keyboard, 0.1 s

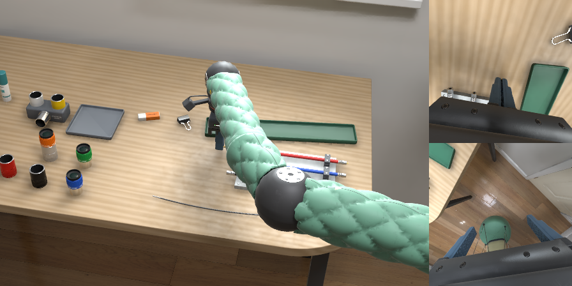R 664 923 1354, 0 100 0, 75 0 66, 110. L 38 1109 1337, -1 100 0, 18 0 98, 2. Camera 1140, 1 64 77, 100 -2 0

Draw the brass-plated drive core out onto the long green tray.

L> a16 r1 w3 j3 x2
